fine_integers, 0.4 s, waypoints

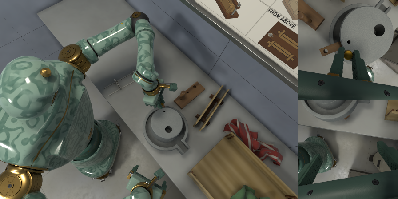R 495 -135 237, 12 40 -91, 96 -29 -1, 110. L 484 164 252, 35 -7 -94, -19 -98 0, 17. Base. Camera 480 -137 982, -6 39 -92, 98 20 2
49527,-13541,23724,-22792,-16921,-4944,11000,48409,16350,25212,30447,-2998,5580,1658,0,0,0

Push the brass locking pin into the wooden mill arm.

49537,-13556,23714,-22791,-16917,-4946,11000,49550,15972,24873,30447,-3005,5577,0,15,4,1
